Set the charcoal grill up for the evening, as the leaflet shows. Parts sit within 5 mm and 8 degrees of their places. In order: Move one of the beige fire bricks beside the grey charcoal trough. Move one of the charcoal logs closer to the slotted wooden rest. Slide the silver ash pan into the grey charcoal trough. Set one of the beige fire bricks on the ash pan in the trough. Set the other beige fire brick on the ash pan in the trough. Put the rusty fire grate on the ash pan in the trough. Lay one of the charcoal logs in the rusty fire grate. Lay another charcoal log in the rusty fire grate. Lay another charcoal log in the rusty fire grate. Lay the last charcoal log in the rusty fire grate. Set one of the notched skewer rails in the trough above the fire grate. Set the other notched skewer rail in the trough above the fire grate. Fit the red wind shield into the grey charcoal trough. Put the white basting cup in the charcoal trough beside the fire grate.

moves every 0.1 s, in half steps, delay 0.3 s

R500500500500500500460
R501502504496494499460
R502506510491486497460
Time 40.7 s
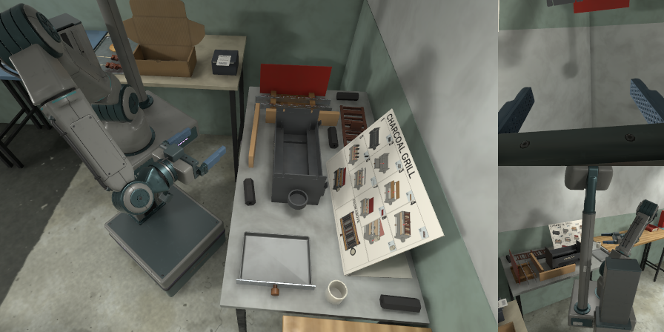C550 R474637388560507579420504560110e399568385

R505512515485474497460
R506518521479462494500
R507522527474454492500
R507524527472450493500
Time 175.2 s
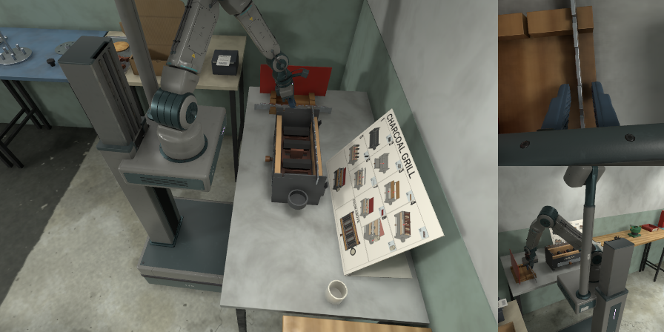C550 R551707504537593497490501400024e476583495

R498500500500500500476
hold
hold
hold
hold
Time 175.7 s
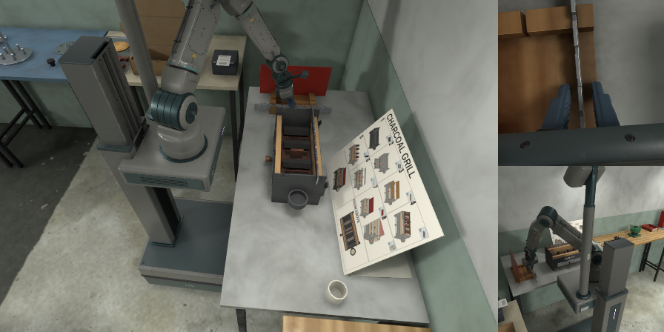C550 R551708504537593498490501400020e477583495

hold
R500492498
R500478498
R502468500
R500466500
R500476500
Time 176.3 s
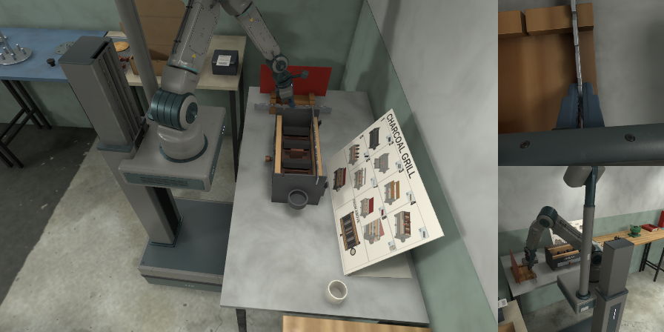C550 R551707504537593497490501400004e477583495

R500484500
hold
hold
hold
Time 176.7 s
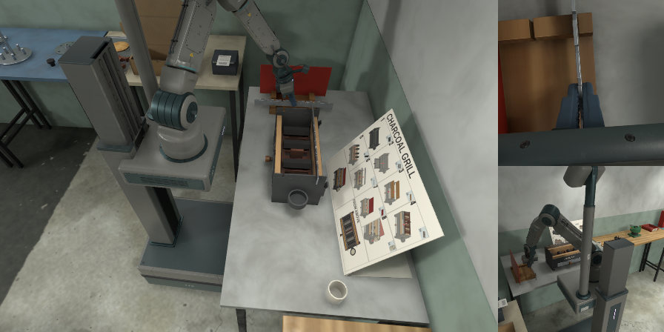C550 R551702504537593498490501400004e474580494

R500476500
R500450498
R500416498
R497396494500504500500
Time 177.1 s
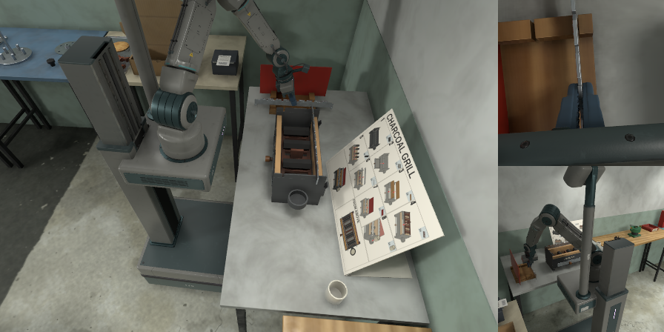C550 R551701504537593497490501400004e473580493

R495382483500510498500
R492382467500520498500
R488396441500534500500e440468470
R484414420500546500500
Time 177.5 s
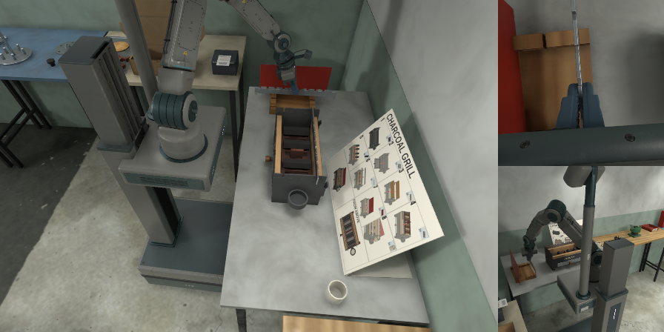C550 R551684503537593497489501401004e466573488

R479442406500552500500
R476464401498556500500
R478478398498556500500
R476482401498556500500
